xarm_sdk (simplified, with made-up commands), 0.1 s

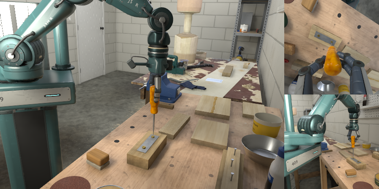R 294 415 185, 0 0 -100, -96 28 0, 19, tips 0 -17 121, 10 18 123, -10 15 123. Camera 890 146 417, -88 33 -33, 34 94 3
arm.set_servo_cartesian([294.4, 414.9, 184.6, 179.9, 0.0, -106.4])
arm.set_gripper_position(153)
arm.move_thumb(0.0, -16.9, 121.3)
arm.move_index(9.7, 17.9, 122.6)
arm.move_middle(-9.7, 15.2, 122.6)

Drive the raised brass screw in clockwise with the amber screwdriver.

arm.set_servo_cartesian([293.5, 414.9, 182.1, 179.9, 0.0, -106.5])
arm.set_gripper_position(33)
arm.move_thumb(0.0, 6.8, 109.5)
arm.move_index(9.7, -4.4, 113.4)
arm.move_middle(-9.7, -1.7, 115.5)
